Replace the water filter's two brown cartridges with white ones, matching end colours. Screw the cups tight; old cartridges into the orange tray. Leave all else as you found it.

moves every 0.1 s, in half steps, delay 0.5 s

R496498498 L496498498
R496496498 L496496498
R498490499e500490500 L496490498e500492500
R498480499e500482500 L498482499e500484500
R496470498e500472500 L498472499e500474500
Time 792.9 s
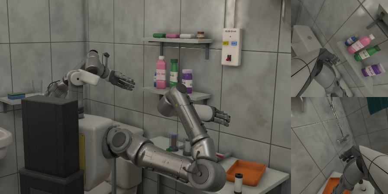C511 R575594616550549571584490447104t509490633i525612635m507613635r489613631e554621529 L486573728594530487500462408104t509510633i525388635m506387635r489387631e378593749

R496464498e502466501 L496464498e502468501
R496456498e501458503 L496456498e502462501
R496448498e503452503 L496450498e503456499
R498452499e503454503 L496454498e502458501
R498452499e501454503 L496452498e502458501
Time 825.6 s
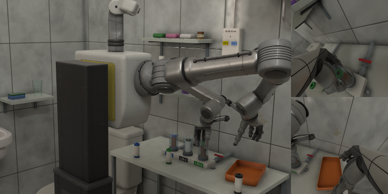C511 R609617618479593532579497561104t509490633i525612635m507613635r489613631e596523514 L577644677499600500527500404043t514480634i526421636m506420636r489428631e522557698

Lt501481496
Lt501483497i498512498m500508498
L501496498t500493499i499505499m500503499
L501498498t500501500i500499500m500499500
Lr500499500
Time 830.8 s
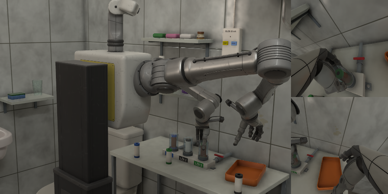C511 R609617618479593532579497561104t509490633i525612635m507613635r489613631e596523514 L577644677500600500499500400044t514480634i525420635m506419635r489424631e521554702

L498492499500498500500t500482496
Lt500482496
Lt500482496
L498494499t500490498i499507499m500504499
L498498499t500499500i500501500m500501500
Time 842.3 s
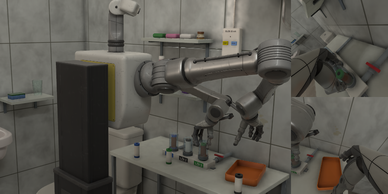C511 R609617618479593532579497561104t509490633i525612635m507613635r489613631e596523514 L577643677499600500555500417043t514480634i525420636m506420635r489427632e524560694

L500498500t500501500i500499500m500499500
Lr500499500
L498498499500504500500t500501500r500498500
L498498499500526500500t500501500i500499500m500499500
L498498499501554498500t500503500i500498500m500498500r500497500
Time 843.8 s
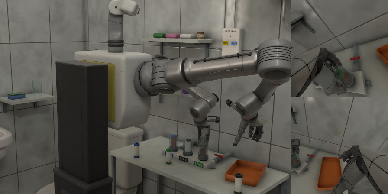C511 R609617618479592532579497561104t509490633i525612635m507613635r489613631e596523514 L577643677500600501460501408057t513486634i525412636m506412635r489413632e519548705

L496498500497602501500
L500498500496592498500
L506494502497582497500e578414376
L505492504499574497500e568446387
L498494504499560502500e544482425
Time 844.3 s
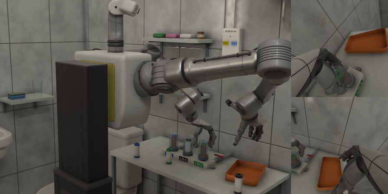C511 R609617618479592532579497561104t509490633i525612635m507613635r489613631e596523514 L577644676499600501401500486056t513486634i525414635m506413635r489412632e508536719

L494498504499532502500
hold
hold
hold
hold
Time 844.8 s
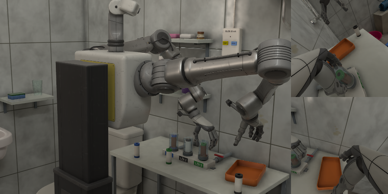C511 R609617617479592532579497561104t509490633i525612635m507613635r489613631e596523514 L577643676501600500423500564056t513486634i525413635m506413635r489412632e520518700

L499498497
L499498497
hold
L498498499
hold
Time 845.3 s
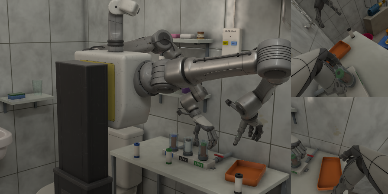C511 R609617618479593532579497561104t509490633i525612635m507613635r489613631e596523514 L577643677500600500425500567056t513486634i525413635m506413635r489412632e520518699

hold
Lt500499500i500501500r500501500
L496498500500498500500t501495500i500504500m500504500r500505500
Lt501492500i500508500m500508500r500508500
Lt502490500i500510500m500510500r500510500
Lt500498500i500499500m500498500r500504500
L498498499500494500500t500492499i500501500m500497500
L498498499500472500500t501484497i499505499m500500499
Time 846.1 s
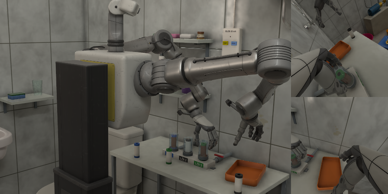C511 R609617618479592532579497561104t509490633i525612635m507613635r489613631e596523514 L577643676500600500425500567056t513485634i525414635m506413635r489412632e520518698

L499498497500446500500t501480496i499509499m500504499
L498500495500424500500t501481496
L496500494500410500500t502478495i499510498m500505499r500503500e428590618
L496498498498398499500t502477495e441608591
L499496497499390497500t501479496
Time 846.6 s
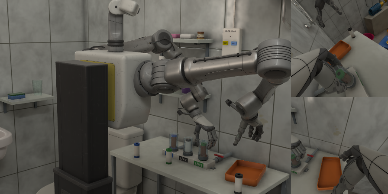C511 R609617618479592532579497561104t509490633i525612635m507613635r489613631e596523514 L577643677500600500422500563048t513482634i525419635m506416635r489421632e519517700

L502496496501386498500t501480496i499511498e521570485
L502496496503386499500t501479496
L502496496503388499500t501479496
L501496498501388498500t501479496
L501494498500386500500t501479496
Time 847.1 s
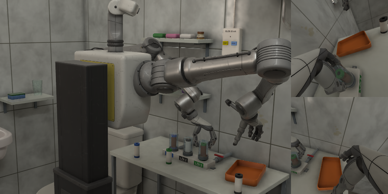C511 R608617618479593532579497561104t509490633i525612635m507613635r489613631e596523514 L577643677499600500400499491044t514480634i525420635m506419634r489423632e507536720

L498496499502386501500t501480496m500505499
L496496498502386501500t501480496i499512498e539542432
L496496498502386501500t501481496
L496494500502400501500t501481496
L496496500500420500500t501481496
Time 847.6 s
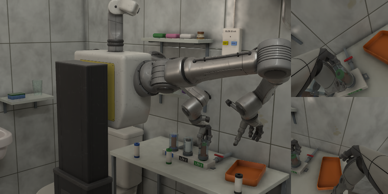C511 R609617617479593532579497561104t509490633i525612635m507613635r489613631e596523514 L577643677500600499446500416044t514479634i525419635m506419635r489423632e515546711

L496498500500450500500t500481496
L496498500500478500500t500481496m500506499
Lt500481496
Lt500481496
Lt500481496
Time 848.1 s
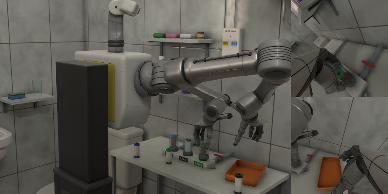C511 R609617617479593532579497561104t509490633i525612635m507613635r489613631e596523514 L577642676500600500542500409044t514479634i525419635m506419635r489423632e523557696

Lt500481496
Lt500481496
L497498503t500481496
Lt500481496
L495498502t500481496
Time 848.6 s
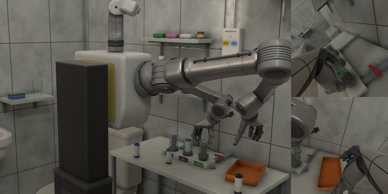C511 R609617618479593532579497561104t509490633i525612635m507613635r489613631e596523514 L577642676500600500562500421044t514479634i525419635m506419635r489423632e524560693

Lt500481496
Lt500481496
Rt500502501i500498501m500498500r500498500 L498494499500502500500t500481496
Rt501505501i500495501m500494500r500494500 L498486499500506500500t500481496
Rt501508501i500491501m500491500r500491500 L496476500500514500500t500481496
Rt502510500i500492499m500490500r500490500 L496460500500524500500t500481496e503460510
Rt502510500m500489500r500490500 L497446501500530500500t500481496e501438513
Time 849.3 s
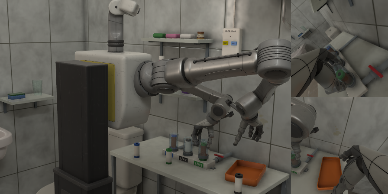C511 R609617618479593532579497561104t509490633i525612635m507613635r489613631e596523514 L577642677500600500562500421044t514479634i525419635m506419635r489423632e524560694

Rt502509500m500489500r500489500 L497438501500534500500t499481496
R495500502t501509500i500498499m500489500r500489500 L496436498500538500500t499481496
R490500515t502510500i500493500m500495500r500495500 L496434498500538500500t499481496
R478502532500502500500t501503500i500490500m500495500r500495500 L497434503500538500500t499481496
R467504555500504500500t500503500i500495500m500496500r500496500 L491440505500538500500t499481496
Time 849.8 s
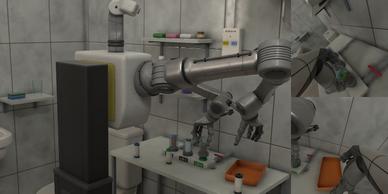C511 R609617618479592532579497561088t510498634i525601638m506604635r489604631e596523514 L577638677499600500553500415044t514479634i525419635m506419635r489423632e524555696

R456508575500504500500t500502500i500495500 L480448511500538500500t499481496
R449508587500504500500t500504500m500499500 L459466526500538500500t499481496
R447510593500504500500t501517498i500489499m500496499 L440484542500538500500t499481496
R444510596501504498500t500501500i500498500m500499500e546552609 L425494552499538502500t499481496
R444510594499504497500m500501500 L417498555499538502500t499481496
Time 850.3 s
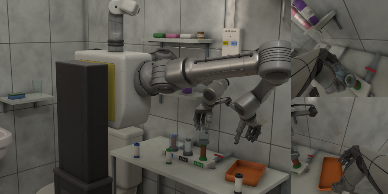C511 R607618621479592532580497560064t512512634i525594635m506591635r489592631e598524517 L577621677500600500522500403043t514479634i525419635m506419635r489423632e522538702

R445508592498504499500m500502501 L415498554500538500500t499481496e419480573
R445510592500504500500m500501500 L418500553500538500500t499481496e410492573
R445510592501504498500 L420500554499538502500t499481496
R449514589501506498500t500499500 L420500554499536502500t499481496
R456528577 L418498553499536502500t499481496
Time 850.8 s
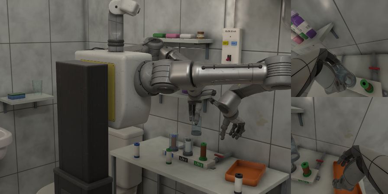C511 R595621643480592533582497557047t514522633i525584635m506586635r489588631e611536539 L566614685500600500487500401043t514479634i525419635m506419635r489424632e510526716

R465544559500502500500 L418498553500536500500t499481496
R478554534 L420498554500538500500t499481496
R488558513 L421500552500538500500t499481496
R496558500e491538511 L424498549500536500500t498482496m500506498
R499554497 L430498545500532500500t498482496
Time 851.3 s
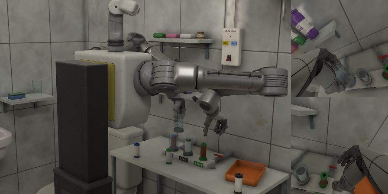C511 R582624668482593533584497554057t513515634i525588635m506588635r489588631e616549569 L545614700500600500453500412043t514479634i525419635m506419635r489424632e485521735

R499546497 L447498535500524500500t498481496
R501536498 L467500523499516502500t498481496
R501520498 L485498509t498481497i499512498
L497498501500502500500t498481497
Lt498481496
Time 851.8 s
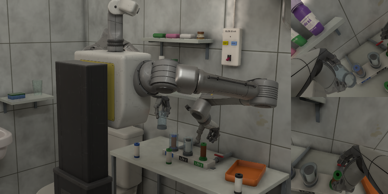C511 R577638677482593533585498553057t513514634i525588635m506588635r489588631e613562581 L524615714500600500426500433043t514479634i525419635m506419635r489423632e451516745

L499498497t498481496
Lt498481496
Lt498481496
R501498498 Lt498481496
R502498496 L502498496t498481496
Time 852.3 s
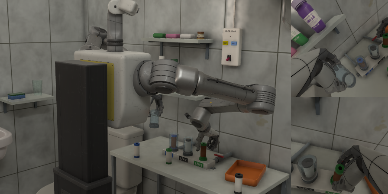C511 R577646677482593533585498553057t513514634i525588635m506588635r489588631e612567581 L516615720500600500418500443043t514479634i525419635m506420635r489424632e436514745

Lt498481496
Lt498481496
Lt498481496
Lt498481496
Rt501504500i500496500m500496500r500496500 Lt498481496
Rt501507500i500493500m500493500r500493500 Lt498481496
Rt502510500i500490500m500490500r500490500 Lt498481496
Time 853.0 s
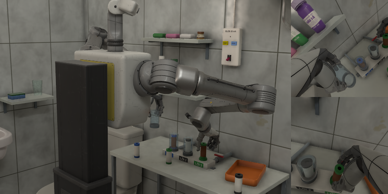C511 R577646676482593533585497553057t513514634i525588635m506588635r489588631e612567581 L517615719500600500418500443043t514479634i525419635m506420635r489424632e436514745

Rt502511500i500489500m500489500r500489500 Lt498482496
Rt502510500i500489500m500489500r500489500 Lt498482496
Rt502510500i500489500m500489500r500489500 Lt498481496
Rt502510500m500495500r500495500 Lt498481496
Rt500498500i500495500r500495500 Lt497481496
Rt501509497i500495498m500496498r500495500 Lt497482496
R500498500t503526491i498486495m500491497 Lt497482496
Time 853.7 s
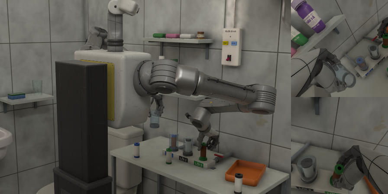C511 R577646676482593533585497553038t514523634i525578635m506578635r489578631e612567581 L517615719500600500418500443043t514479634i525419635m506420635r489424632e436514745

Rt505542481i497479491m500487495 Lt497481496
Rt506544479i497477490m500486494 Lt497481496
R499490497t505543480i497475490m499485494r500499500 Lt497481496
R499478497t505542480 Lt497482496
R498468499t505541480 Lt497482496
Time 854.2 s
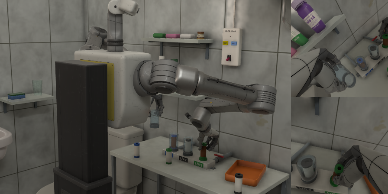C511 R577646676482593533585497553024t515528634i525568636m506570635r489567632e612567581 L517615719500600500418500443043t514479634i525419635m506420635r489424632e436514745

R498462499t505540480i497474489 Lt497481496
R499450497t504538482 L497498497t497481496
R499434497t504537483i498475490 Lt497481496
R505422493500502500500t504537484 Lt497482496
R516410492500504500500t503536484m501485494 Lt497482496
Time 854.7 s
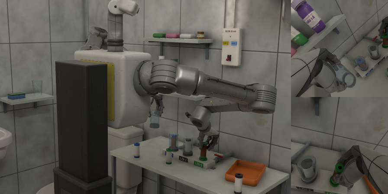C511 R577644676482593533585498553020t516533634i524569636m506570636r489563631e612566581 L517615719500600500418500443043t514479634i525419635m506420635r489424632e436514745

R537418478500508500500t503535484i497476490 Lt497482496
R564438465500512500500t503534485i497477491m500486494 Lt497481496
R583468454500516500500t503533486 Lt497481496
R591488451500518500500t502533486i497478491e503470430 Lt497482496
R595500448500518500500t502533486m500486494e499476435 Lt497482496
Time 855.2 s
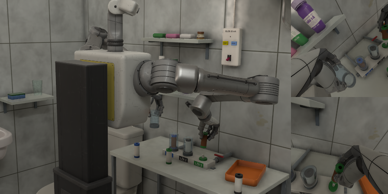C511 R578630676483593533585497553020t516533633i525569636m505570636r489563631e614556579 L516615719500600500418500443043t514479634i525419635m506420635r489424632e436514745

R594504450500518500500t502532486e495484438 Lt497482496
R591510451500518500500t502532486e494490446 Lt497481496
R591512451500518500500t502533486 Lt497481496
R581534455500516500500t503534485i496478491 Lt497482496
R567558463501514498500t503536485i496477491m500485494 L498500499t497482496
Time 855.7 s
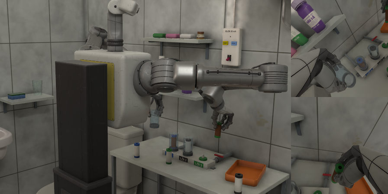C511 R595617668487593535591497542020t516533633i526569636m506570636r489563631e616544565 L517615719500600500418500443043t514479634i525419635m506420635r489424632e436514745

R545578473501510498500t503536485 Lt497482496
R523586486t503537484i498476490 Lt496481496m501505499
R507576494t503537484 Lt496481496
R498554499t503536484 Lt496482496
R496530498t503535485i495478491 Lt496482496
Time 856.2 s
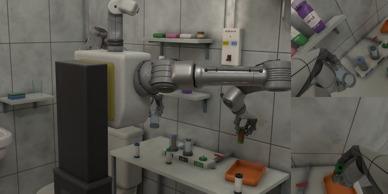C511 R619621655492593537596498528020t516533633i525568635m506570636r489563631e614541550 L517615719500600500418500443043t514479634i525419635m506420635r489424632e436514745

R496510500t502535485m499486494 Lt496482496m500506498
Rt502534485 Lt496482496
R498498499500502500500t502534486i495479492 Lt496482496
R498498499t503534486 Lt496481496
Rt503534485 Lt496481496
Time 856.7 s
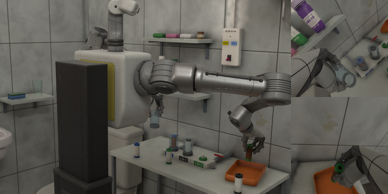C511 R626641651493593537597497524020t516533634i528567635m507570636r489563631e614552550 L517615719500600500418500443043t514479634i525419635m507419635r489424632e436515745

R498504499t503534486i495478491 Lt497481496
R498516499t503534486 Lt497481496
R498532499t503534486 Lt497481496
R498544499t503535485 Lt497481496
R496546498t503535484i497477490e500526517 Lt497481496
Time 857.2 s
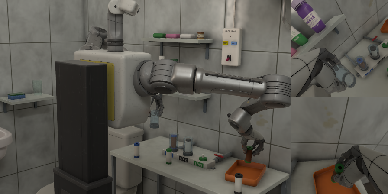C511 R626642651494593537597497523020t516533634i527568635m506569635r489563631e614553551 L517615719500600500418500443043t514479634i525419635m507420634r489424632e436515745

R497536497t503536484i497476490e498524514 Lt497481496
R498522499t503536484e499516513 Lt497481496
R498514499t503537484m501486494e499512508 Lt497481496
R498508499t503537484 Lt497481496
Rt503537484 Lt497481496
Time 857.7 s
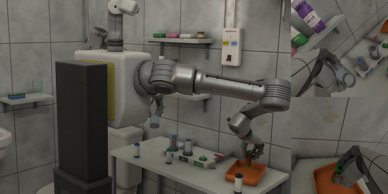C511 R626649652494593537597497523020t516532634i525568635m506569635r489563631e613558552 L517615719500600500418500443043t514479634i525419635m507419634r489424632e436515745

Rt503537484 Lt497481496
R499502497t503537484m499486494 Lt497481496
Rt502535486i497477491 Lt497481496
R499500497t501518495i499489497m500493498 Lt497481496
R498496499t500499500i501500500m501500500 Lt497481496
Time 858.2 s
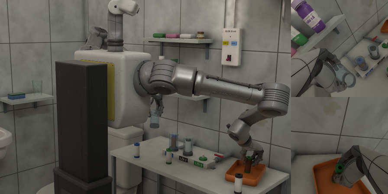C511 R626655652494592538597497523020t516532634i524568635m507569635r489563631e613561554 L517615719500600500418500443043t514479634i525419635m507419634r489424632e436514745

R498496499i501501500m501501500r500501500 Lt497481496
R498494499m500501500 Lt497481496
Rt500500499i499501500m500501500r500502500 Lt497481496
R498494499i499501500m500502500r500503500 Lt497481496
R498494499t499495500i499505500m500505500r500506500 Lt497481496
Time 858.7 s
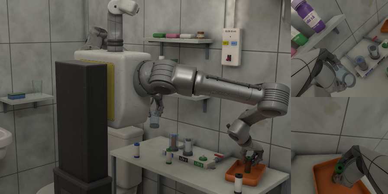C511 R626655652494593537597497523021t515531634i524569635m506569635r489563631e613561554 L517615719500600500418500443043t514479634i525419635m507419634r489424632e436515745

Rt499492500i500510499m500510499r500511500 Lt497481496
R498486499t498490501i500511500m500510500r500512500 Lt497481496
R498470499t498490500i501511500m500510500r500513500 Lt497481496
R498444499t498490500i500510500m500510500r500514500 Lt497481496
R496418498r500512500 Lt497482496
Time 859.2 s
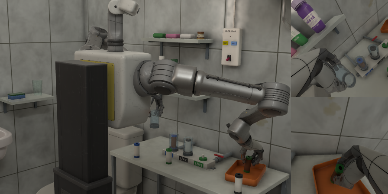C511 R626654652494593537597497523027t515529633i524572636m507573636r489567631e613561554 L517615719500600500418500443043t514479634i525419635m507419634r489424632e436515745

R494400500500498500500i500504500 Lt497482496
R490392503 Lt497481496
R465412512500494500500t500499500 Lt497481496
R428446523500488500500 Lt497481496
R403476532500484500500e506498537 Lt497481496
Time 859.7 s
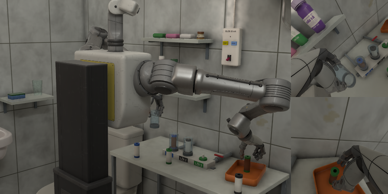C511 R626646652494593537597497523056t513515634i525587635m507587635r489585632e614557553 L517615719500600500418500443043t514479634i525419635m507419634r489424632e436515745

R395490535500484500500 Lt497481496e507496499
R392496536499484502500 Lt497481496
R391500533499484502500 Lt497481496
R391500533500482500500 Lt497482496
R391498533500482500500 Lt497482496
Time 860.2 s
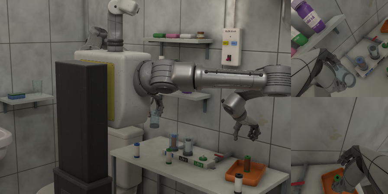C511 R613625656492592537595497530061t512512634i525589635m507590635r489590631e614545552 L517615719500600500418500443043t514479634i525419635m507420634r489424632e436515745

R392498536500484500500 Lt497481496
R392500536500484500500 Lt497481496
R393500534500484500500 Lt497481496
R394498532500482500500 Lt497482496
R393498534499482502500 Lt497482496
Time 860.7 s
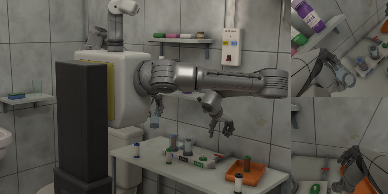C511 R588625664487593536591497542061t512512634i525589635m507590635r489590631e616549564 L517615719500600500418500443043t514479634i525419635m507420634r489424632e437514745

R391500533499484502500e472524596 Lt497481496
R394506532500484500500 Lt497481496
R398518532502484501500 Lt497481496
R419542525502488501500 Lt497482496
R446570515500492500500 Lt497482496
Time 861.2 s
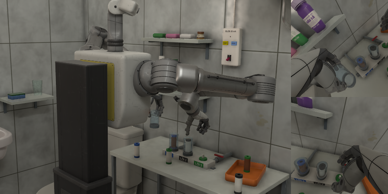C511 R557625675481593532582497557061t512512634i525589635m507590635r489590631e612560591 L517615719500600500418500443043t514479634i525419635m507420634r489424632e437514745

R474572505 Lt497481496
R493556497 Lt497481496
R502532496 Lt497481496
R502514496 Lt497482496
Lt497482496
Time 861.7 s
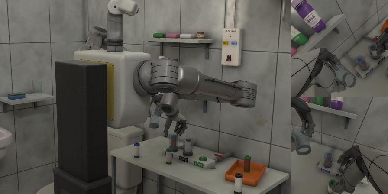C511 R534634683478593530575497566061t512512634i525589635m507590635r489590631e602571611 L516615719500600500418500443043t514479634i525419635m507420634r489424632e437514745

Lt497482496
Lt497481496
Lt497481496
Lt497481496
Lt497482496
